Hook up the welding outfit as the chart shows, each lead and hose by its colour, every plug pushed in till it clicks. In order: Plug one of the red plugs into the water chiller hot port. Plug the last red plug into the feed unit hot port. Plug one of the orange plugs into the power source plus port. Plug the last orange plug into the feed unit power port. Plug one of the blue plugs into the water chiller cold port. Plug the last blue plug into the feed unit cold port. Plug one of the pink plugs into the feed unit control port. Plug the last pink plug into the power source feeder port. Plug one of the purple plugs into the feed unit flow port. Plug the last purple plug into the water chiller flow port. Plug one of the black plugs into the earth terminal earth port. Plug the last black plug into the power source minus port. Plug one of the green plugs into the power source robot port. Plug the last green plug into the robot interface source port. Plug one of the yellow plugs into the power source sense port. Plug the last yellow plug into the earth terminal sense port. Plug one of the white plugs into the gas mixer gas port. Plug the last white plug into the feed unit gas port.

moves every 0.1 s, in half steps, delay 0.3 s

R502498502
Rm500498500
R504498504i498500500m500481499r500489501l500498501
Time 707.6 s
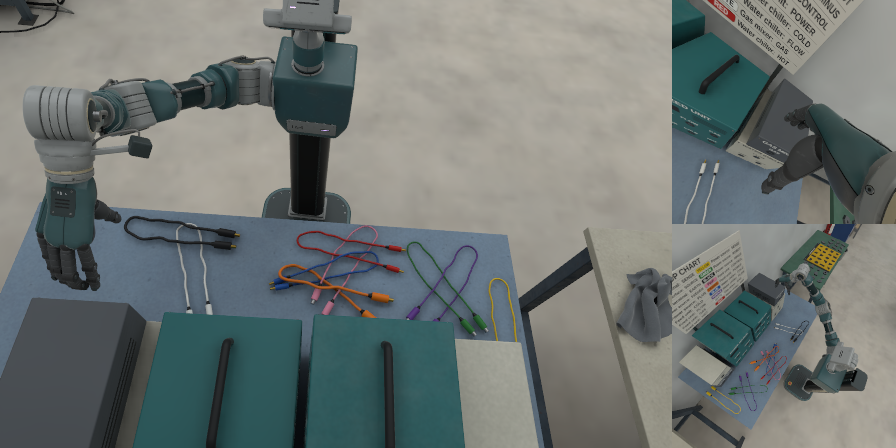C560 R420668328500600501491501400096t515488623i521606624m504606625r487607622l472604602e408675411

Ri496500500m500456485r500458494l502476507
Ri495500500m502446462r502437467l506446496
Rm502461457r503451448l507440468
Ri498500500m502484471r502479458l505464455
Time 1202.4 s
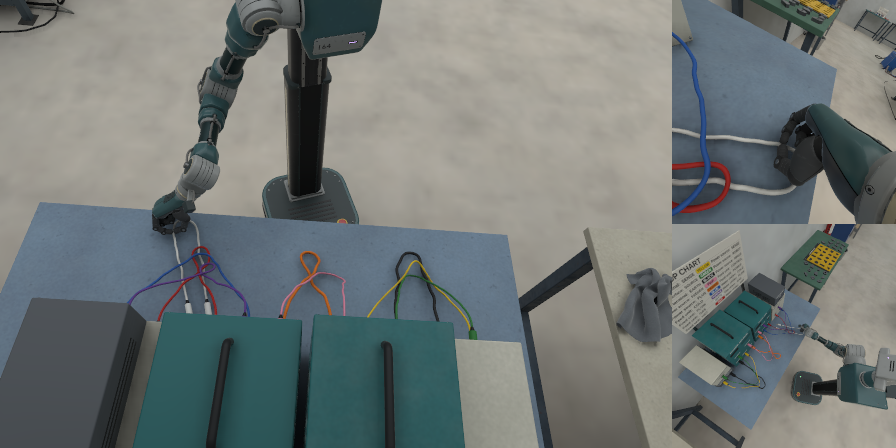C560 R408779395502595470400500495000t518536607i520552608m507545563r490541557l478541551e434740494

hold
hold
hold
R486498504500494500500
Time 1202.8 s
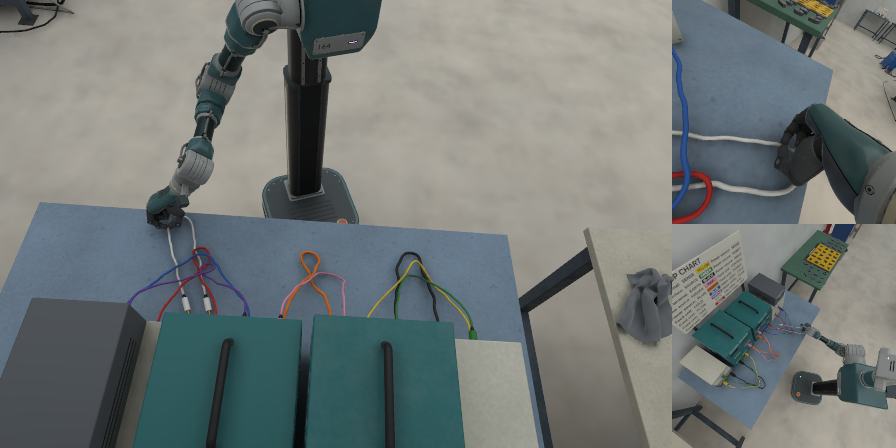C560 R405778398502595470400500495000t518536607i519551608m507545563r490543557l478541551e433739497

R470498508500488500500
R454498512500484500500t500506497e458470524
R446498514500480500500
R442496514500478500500
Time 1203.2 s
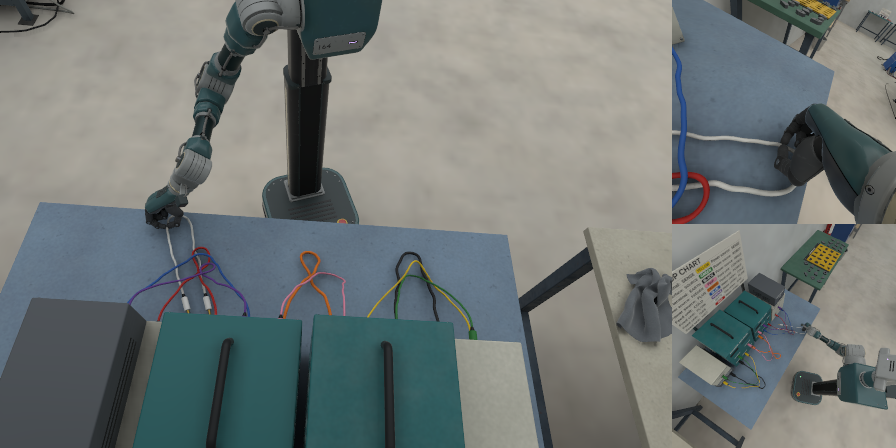C560 R403778398503595470400500492000t518536607i519551608m507545564r490543557l478541551e432738497

R442498514500480500500
R440498510498482500500
R440498506498484500500
R438498502500484502500e456462502
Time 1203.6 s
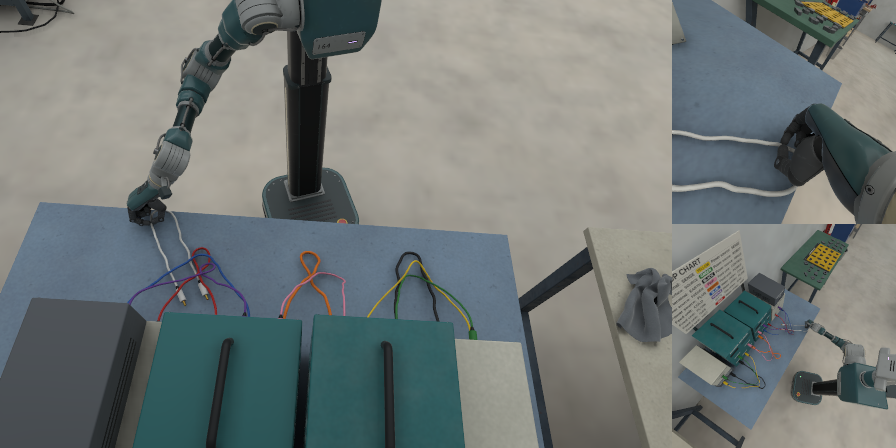C560 R392778400507596471402501478000t518536607i519552608m507545564r490543557l478541551e423732502

R436498498500484502500e454460494
R436498496500486500500e458462490
R438498496500488500500e462464486
R438498496500488500500m500500499
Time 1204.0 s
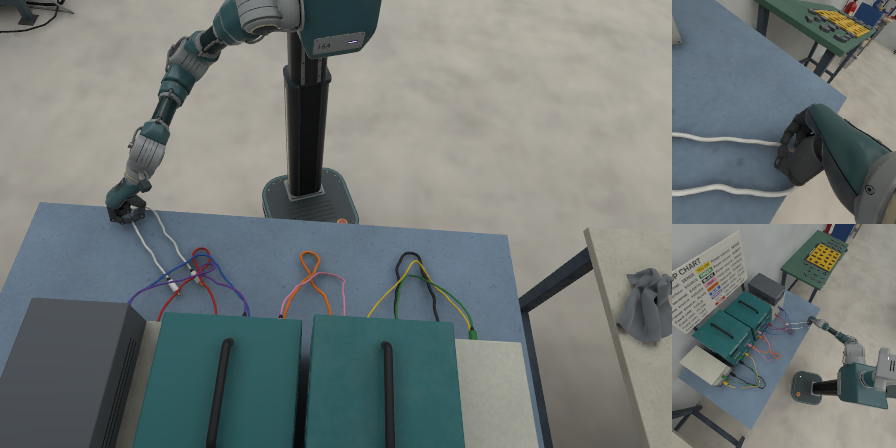C560 R378778401510595472406500466000t518536607i519552608m507545564r490543557l478541551e415724505

R438498494498488502500
R440498490498490502500
R444500486500492500500i501494496
R446500480500494500500t500507497i501493496r500500499
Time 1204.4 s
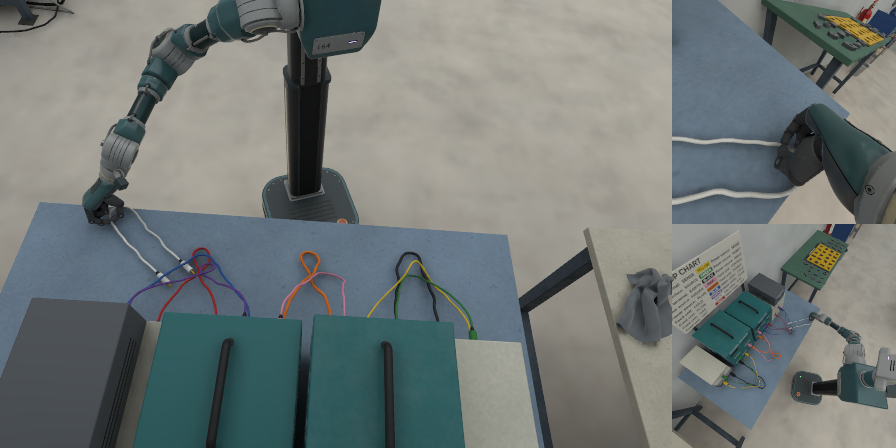C560 R365778400514595473410501457000t518536607i519552608m507545563r490543557l478541551e407716502

R446500478500496502500t501508496i502492495
R448500476500496502500t501509495
R448502476t501510495i502491494
R448500476500498500500t501511494i502490493
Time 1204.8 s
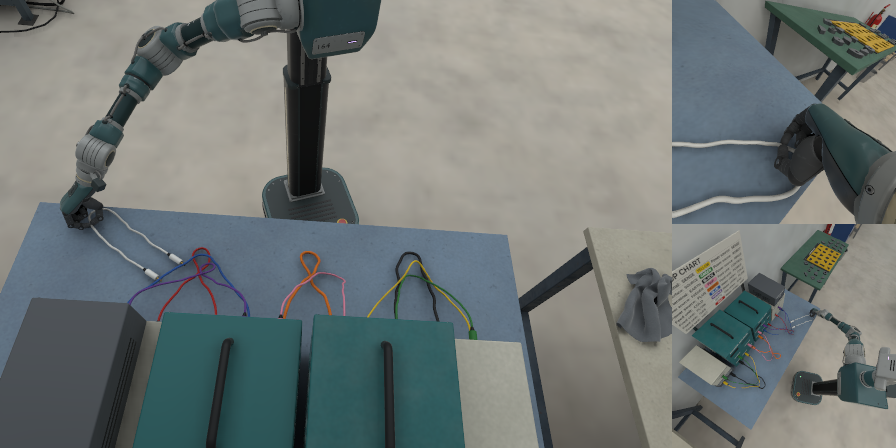C560 R351778396515595474413500452000t518537607i519551608m507545563r490543556l478541551e400710493

R450500478500498500500
R456498480500498502500
R466498486
R482496494
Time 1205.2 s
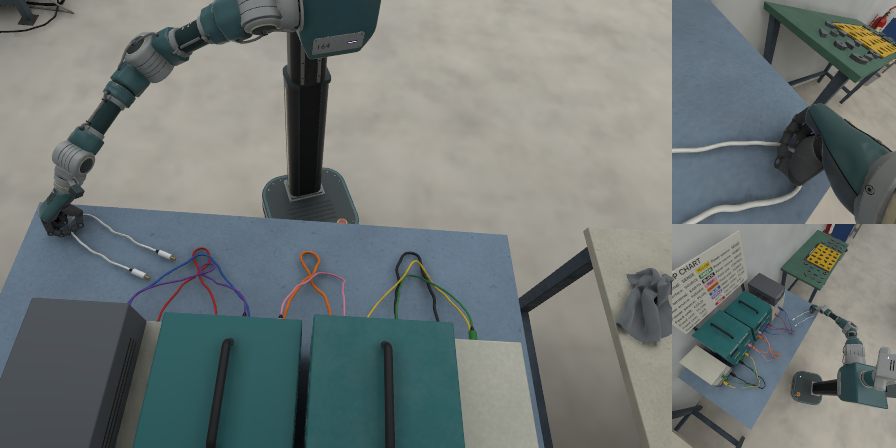C560 R339779391516595475414501449000t518537607i520551608m507545563r490543556l478541551e397706481

Rt500509495i501491494
Rt500506497i501494496
Rt500505497
Ri500495496
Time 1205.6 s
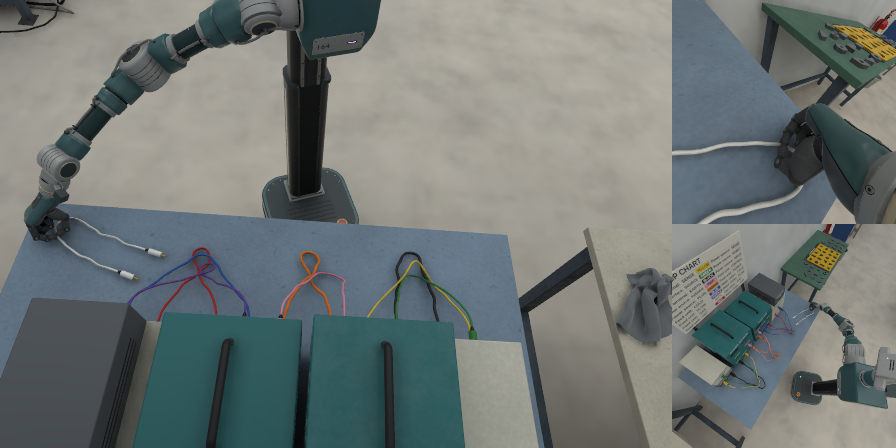C560 R334779389516595475414500449000t518537607i520551608m507545563r490543556l478541551e397706475

hold
R506498500m500500501
Ri500495497
hold
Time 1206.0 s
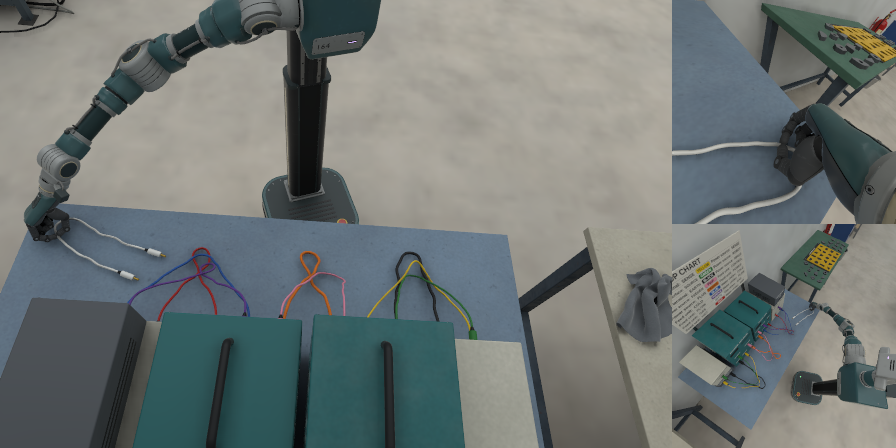C560 R334779389515596475414500449000t518536607i520551608m507545563r490543556l478541551e397706475

hold
R504502502
R504508502r500500501l500500501
Rt500502498i500500498m500500502r500499502
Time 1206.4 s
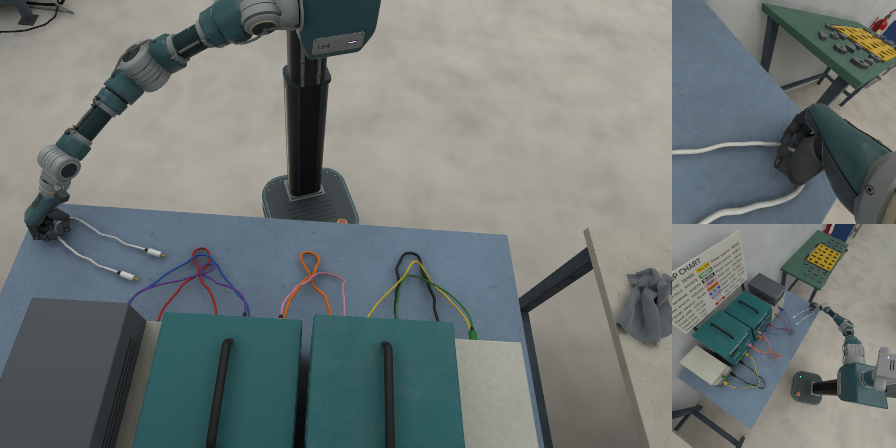C560 R334779388515596475414500449000t518537607i519552608m507545564r490543556l478541551e397706475

Rt500495499i499509499m500497504r500498506l501499503
Rt499491501i498514500m500499505l500498504
Rt499490502i498513500m500500504
R504498502t500494501i499507500m499501506r500500502
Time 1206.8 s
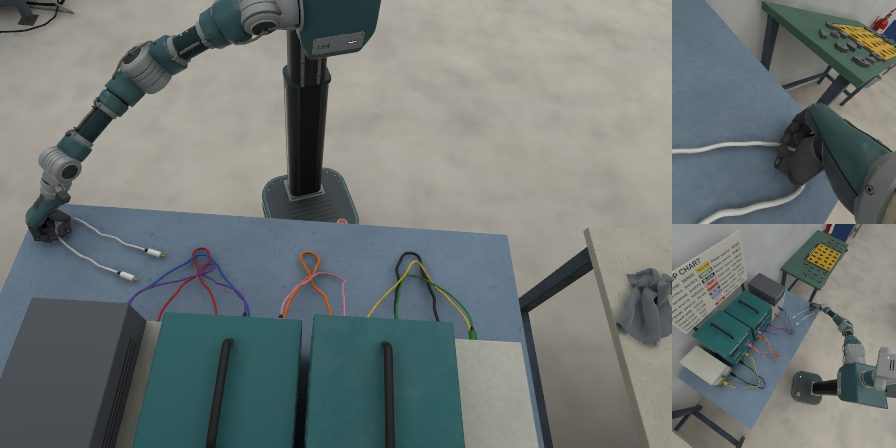C560 R334781388515596475414500449000t518536605i519554607m507544566r490542559l478541553e397706474

Rm499500506r500500502l501500502
Rt500500499m500500504r500500502
Rr500500502
Rr500500502l500500502
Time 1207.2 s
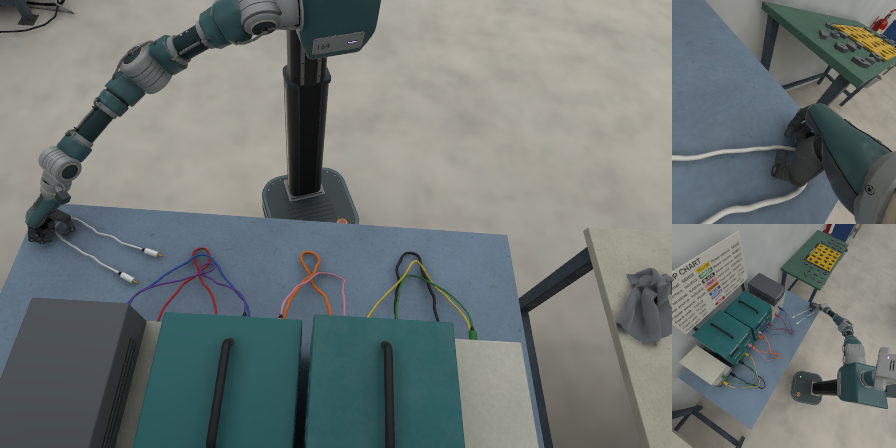C560 R334781388515596475414500449014t517527607i517567608m506543573r490541563l478539556e397706474

hold
Rl500500502
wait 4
R504496504
hold
hold
hold
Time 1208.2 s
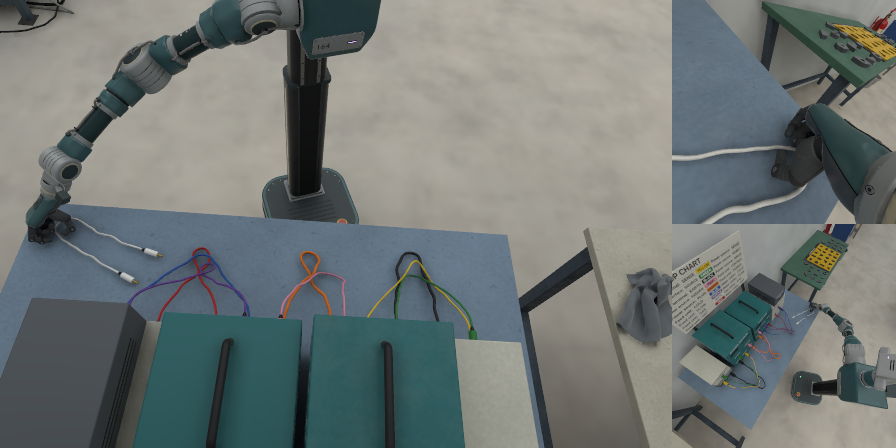C560 R334781388515596475414500449013t517527606i517567608m506543574r490541566l479539560e397706474

R508480500498496500500e492488502
R514462496498494498500
R526452490496488498500
R540452484494482496500
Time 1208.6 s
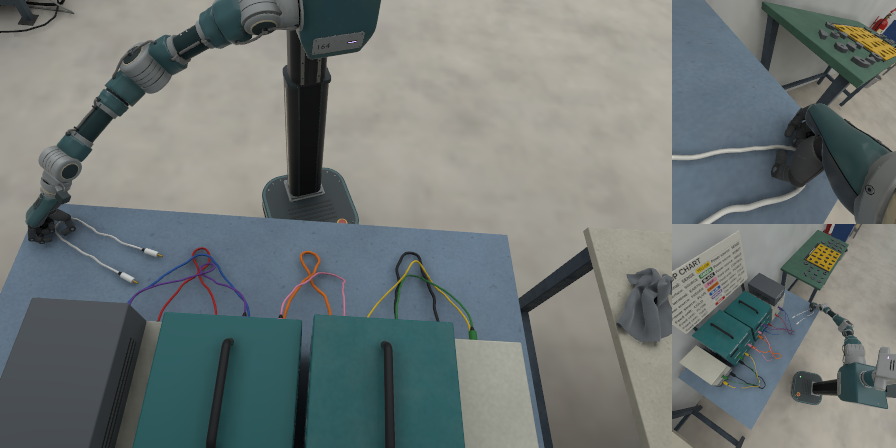C560 R334781389516595475414500449013t517527606i517567608m506543574r490541566l479539560e397705475

R554458474492476494500
R564464464492470494500
R572468458492466492500
R574470456492464492500
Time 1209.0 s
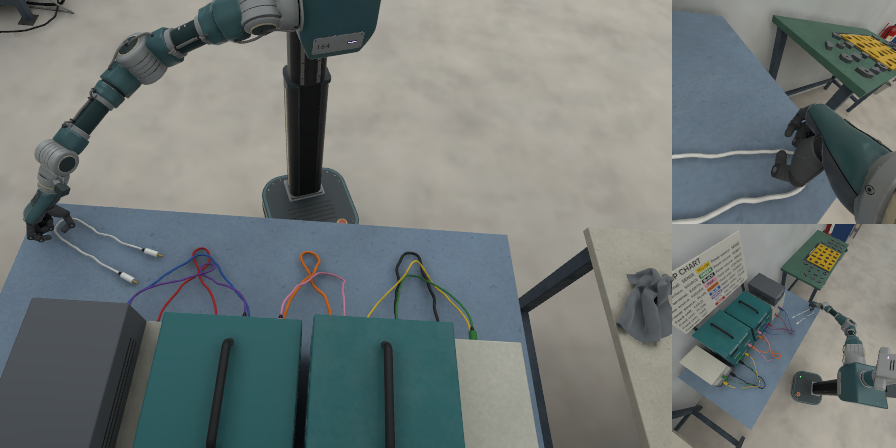C560 R340771386520594473420500440013t517527606i517567608m506543574r490541566l479539560e395702480

R576476456492464492500
R576484458492466492500
R578494458494466490500
R580504460496466490500
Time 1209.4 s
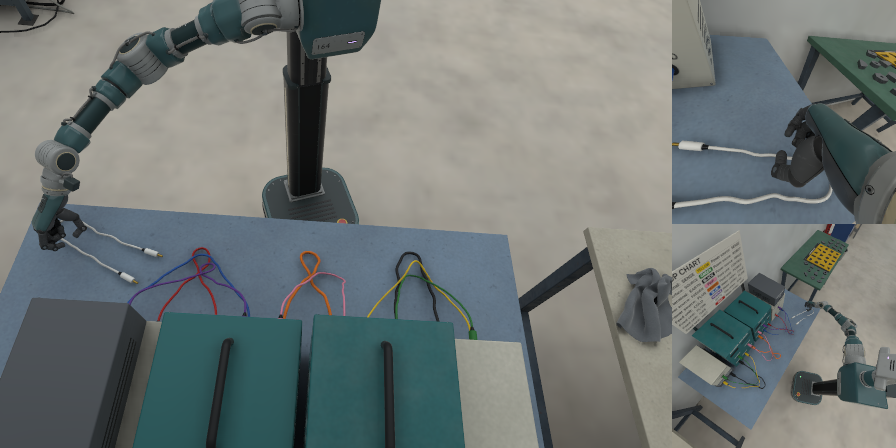C560 R355765377532591474437500422013t517527606i517567608m506543574r490541566l479539560e396704477

R572506464496470492500
R558506472496476494500
R532504486
R512500496498496498500
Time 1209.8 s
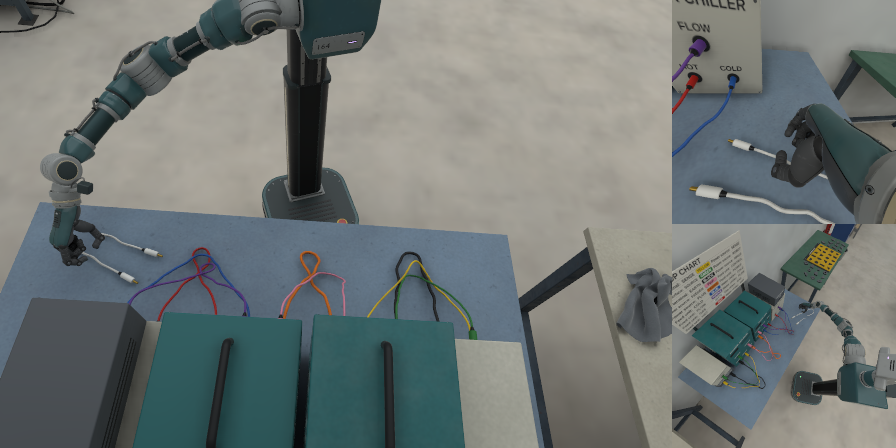C560 R370764369542588479455501411013t517527606i517567608m506543574r490541566l479539560e398707472

hold
R502498504500500500500
R504500504
R506510502500504500500
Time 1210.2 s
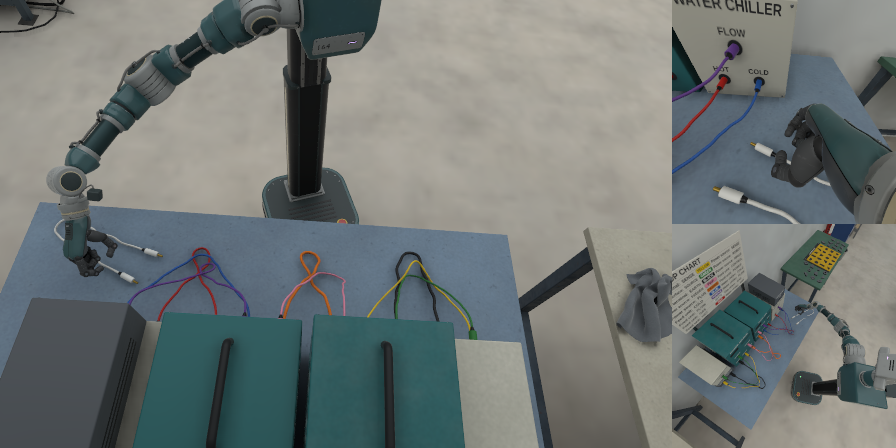C560 R378766364547587483466500406013t517527606i517567608m506543574r490541566l479539560e401710467

R512522500500508500500
R516532496500512500500
R518536496500512502500
R520540496500512502500e510514496
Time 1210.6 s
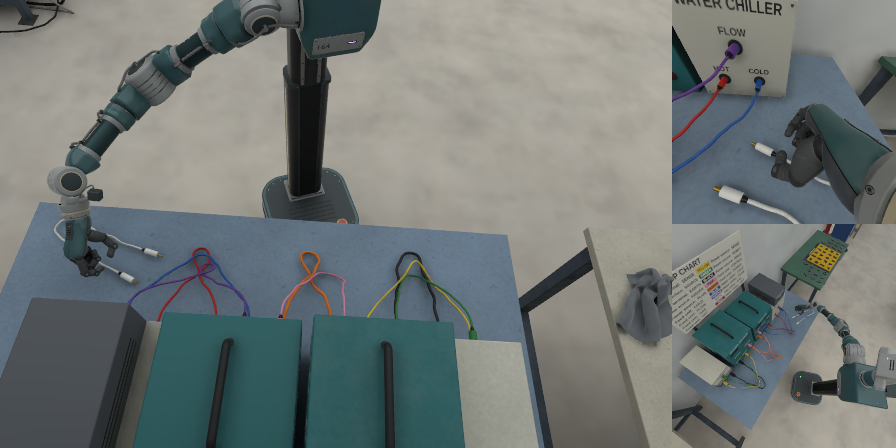C560 R378767364547586482464500407013t517527606i517567608m506543574r490541566l479539560e401711468

R518536494500510500500
R516530496500508500500
R514524496
R512516498500502500500
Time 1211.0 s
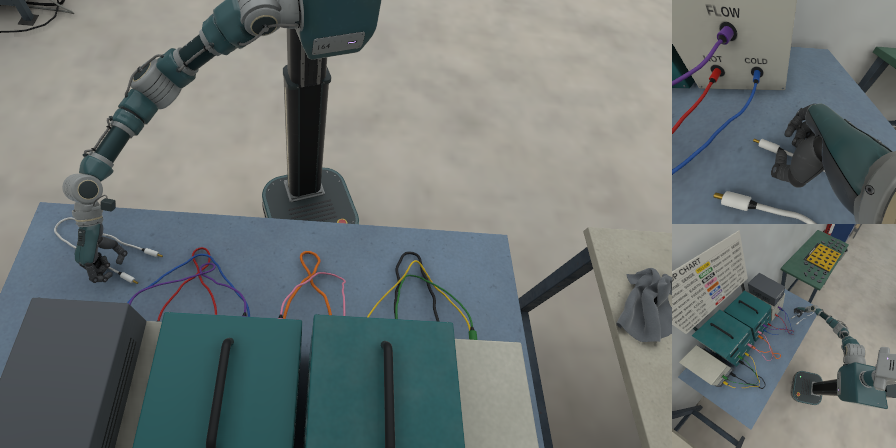C560 R382776363545587478456500410013t517527606i517567608m506543574r490541566l479539560e403714468

R508510498
hold
hold
R502498504r500499500
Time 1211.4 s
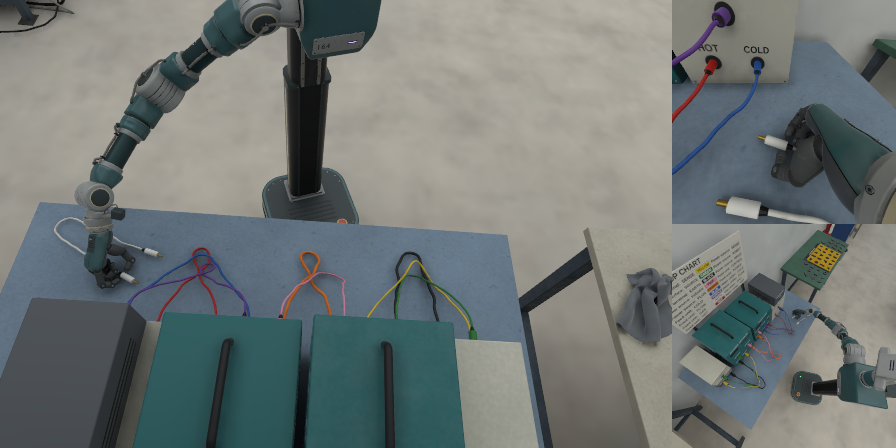C560 R384781361544587477454500411013t517527606i517567608m506543574r490541566l479539560e405716466

Rt500505500i500495500
hold
Ri500495500
Ri500495500
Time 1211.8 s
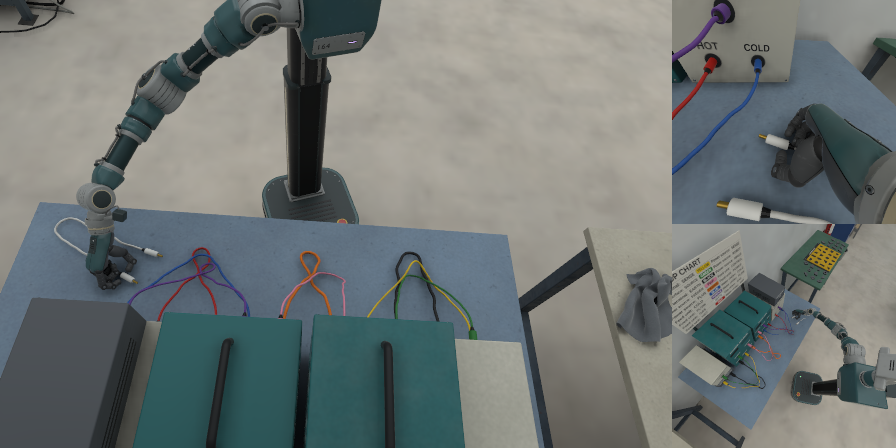C560 R384781361544587477454500411013t517527606i517567608m506543574r490540566l479539560e406716466

Rt500501500i500495500
Rt500502500i500495500
Rt501501499i501497499
Rt501510495i502490494m500500497r500501498l500500498
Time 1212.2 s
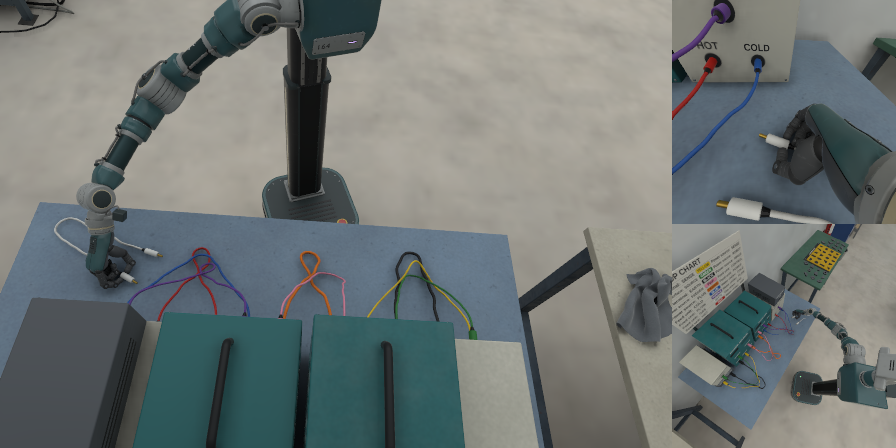C560 R384781361544587477454500411005t517532606i518560608m506543574r490540566l479539560e406716467

Rt502517491i503484490r500500497
Rt502519490i503483489m500500497r500500497l501500497
Ri503482489m500500497r500500497
Rt502519489i503482488m500500497r500500497l501501498
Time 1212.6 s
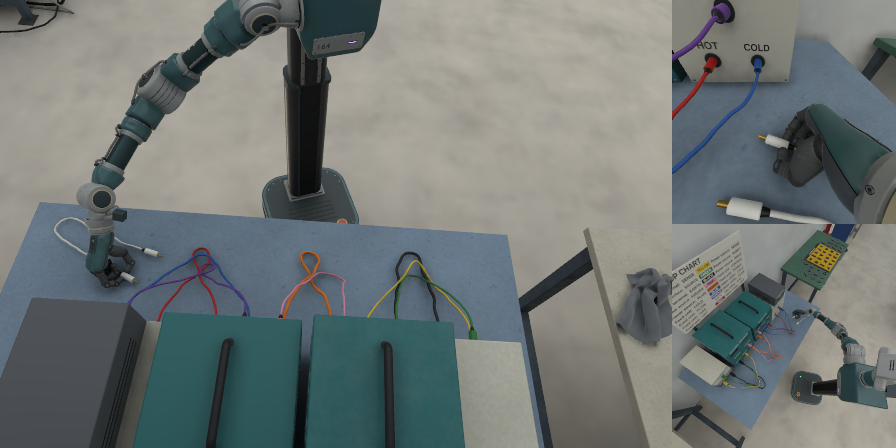C560 R384781361544587477454500411002t518533606i519557607m507543573r490540565l478539558e406716467

Rm500500497r500500497l501501498
Rm500500497r500500497l500500498
Rm500500497l500500498
Rm500500497r500501497l500500498
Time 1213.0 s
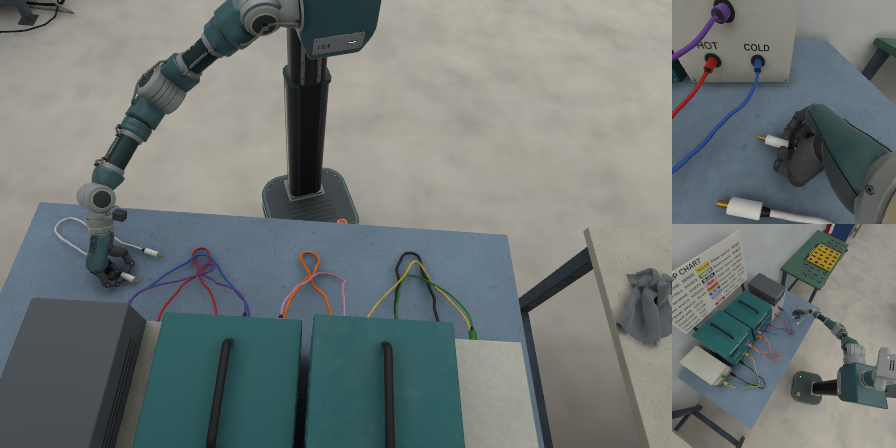C560 R384781361544587477454500411002t517534606i519557608m507543569r490540561l479540556e406716467

hold
Rm500501498l500501498
R500500502
Rr499501499
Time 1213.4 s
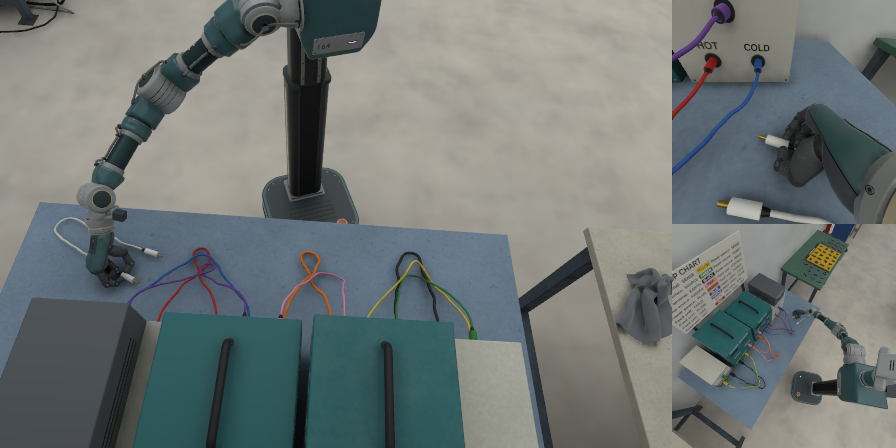C560 R384781361544587477454500411002t517534606i518557608m507544565r491541558l479540553e406716466

hold
hold
R502488504m500501499r500502499l500501500
R502474504
R502454502
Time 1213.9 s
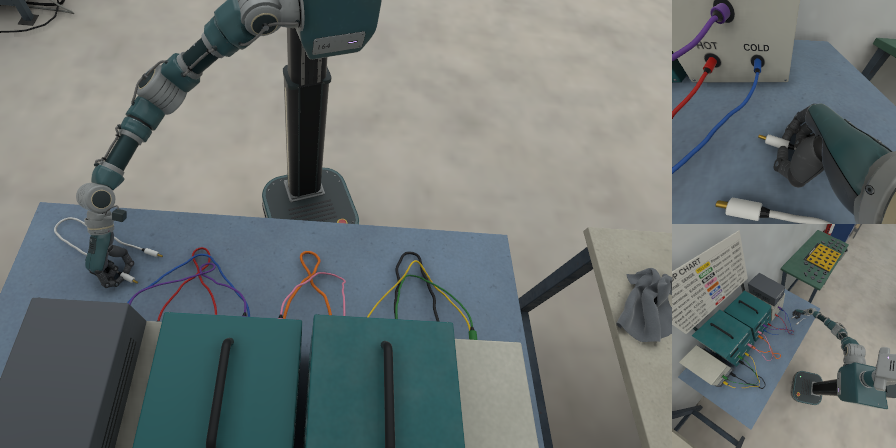C560 R384781361544587477454500411002t517534606i518557608m507544563r490542556l478541551e406716466

R504436502
R504418502500502500500
R504406502500506500500
R506398502500512500500
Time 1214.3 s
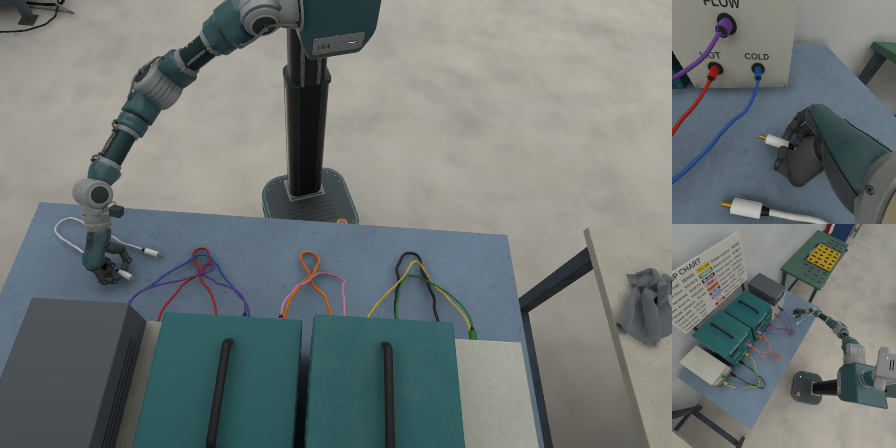C560 R384773361544587477454500411003t517534606i518557608m507545563r490543555l478542551e402712470

R510394502500516500500
R510394500502520500500
R510396498502522500500
R512404494500524500500
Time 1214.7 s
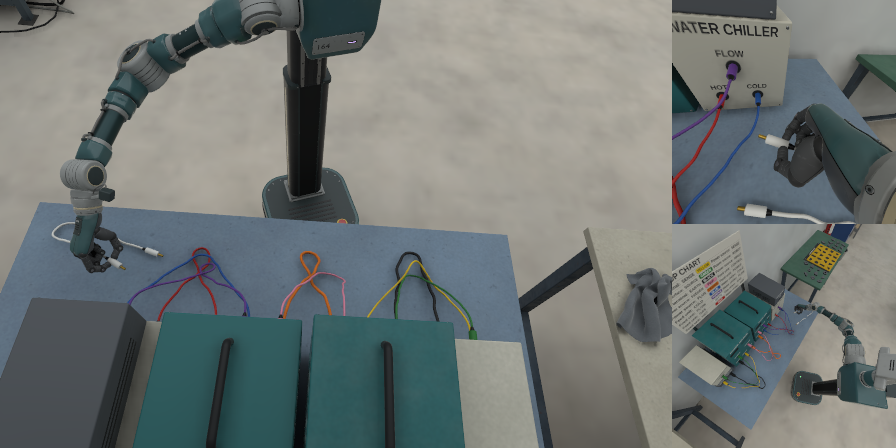C560 R384755361542587474448500415003t517534606i518557608m507545563r490543555l478542551e397705474

R516414492500528498500
R520424490500532498500
R522434488500534500500
R522440486502536500500
